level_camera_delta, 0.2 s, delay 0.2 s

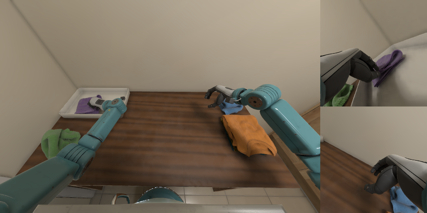R 254 400 388, -34 93 16, 0 -17 99, 41, tips 15 19 124, 21 75 125, 4 75 125. L -406 511 446, -56 79 24, 79 60 -14, 2, tips 17 -39 123, 22 -55 125, 4 -55 125. Base. Head 0 49. Camera 1352, 0 75 66, 100 0 0

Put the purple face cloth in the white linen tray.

R500500500500500500499t500500500i500500500m500499500 L499496494500500500498t500484494i499512496m500505498 E501500
